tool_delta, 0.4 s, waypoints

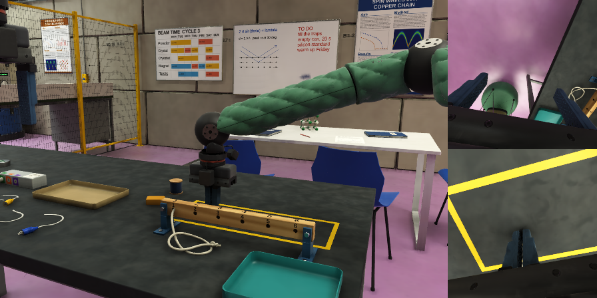R -26 335 898, 0 100 0, 91 0 -41, 4. L -301 57 472, 0 100 0, 35 0 94, 110. Camera 1202, 0 19 98, 100 -1 0

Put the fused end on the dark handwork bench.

R500501503500500500496 L500500500500500500500
